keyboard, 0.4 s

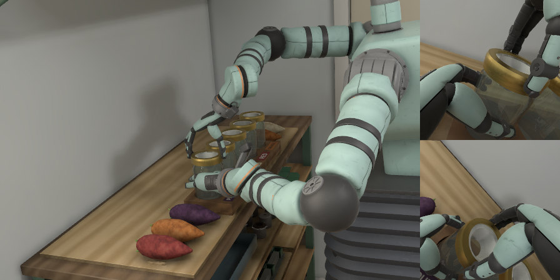R -43 398 1158, 0 100 0, -94 0 35, 73, tips 12 -3 104, 18 83 105, 3 83 105. L -43 465 1153, 3 41 91, 100 0 -3, 71, tips 13 1 105, 18 -84 106, 4 -81 106. Base. Camera 539, -3 30 95, 100 9 0

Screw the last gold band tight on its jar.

R> r8 q28 z7 thumb 0 -6 -1 index 0 6 -1 middle 0 6 0 L> x16 thumb 2 0 0 index -1 0 0
